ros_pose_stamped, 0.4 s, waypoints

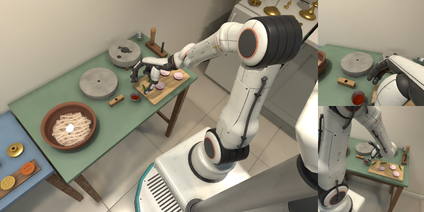R 524 44 90, -8 49 -87, 99 14 0, 66, tips 21 23 177, 34 110 178, 9 110 178, -14 57 94, -30 55 85. Base. Camera 8 381 886, 39 -37 -84, -55 -83 11
pose: {position: {x: 0.5240, y: 0.0435, z: 0.0898}, orientation: {x: -0.632, y: -0.730, z: -0.168, w: 0.198}}
gripper: {position: 0.0659}
thumb: {thumb_x: 0.0214, thumb_y: 0.0229, thumb_z: 0.1768}
index: {index_x: 0.0339, index_y: 0.1102, index_z: 0.1784}
middle: {middle_x: 0.0093, middle_y: 0.1098, middle_z: 0.1778}
ring: {ring_x: -0.0139, ring_y: 0.0571, ring_z: 0.0936}
little: {little_x: -0.0300, little_y: 0.0553, little_z: 0.0848}
base: {forward: 0.0000, left: 0.0000, turn_left: 0.000}

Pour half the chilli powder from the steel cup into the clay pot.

pose: {position: {x: 0.5175, y: 0.0658, z: 0.0579}, orientation: {x: -0.632, y: -0.730, z: -0.168, w: 0.198}}
gripper: {position: 0.0660}
thumb: {thumb_x: 0.0214, thumb_y: 0.0227, thumb_z: 0.1768}
index: {index_x: 0.0339, index_y: 0.1104, index_z: 0.1785}
middle: {middle_x: 0.0093, middle_y: 0.1099, middle_z: 0.1778}
ring: {ring_x: -0.0140, ring_y: 0.0575, ring_z: 0.0932}
little: {little_x: -0.0296, little_y: 0.0554, little_z: 0.0848}
base: {forward: -0.0001, left: 0.0001, turn_left: 0.000}
